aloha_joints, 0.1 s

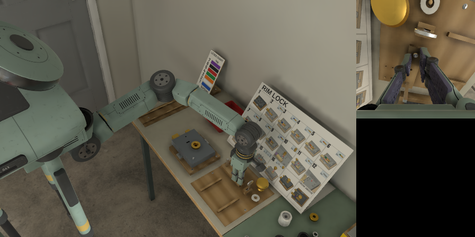R joints 1 106 97 83 74 85 -1, 651 -395 38, 0 0 -100, -99 -14 0, 16. Torso joints 545. Base. Camera 21 -814 1106, 43 55 -72, 77 -63 -1
[0.021, 1.845, 1.700, 1.457, 1.284, 1.479, -0.021, 0.14, 0.545, 0.000, 0.000, 0.000]

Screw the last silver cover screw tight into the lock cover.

[0.021, 1.845, 1.699, 1.457, 1.284, 1.480, -0.021, 0.06, 0.545, 0.000, 0.000, 0.000]
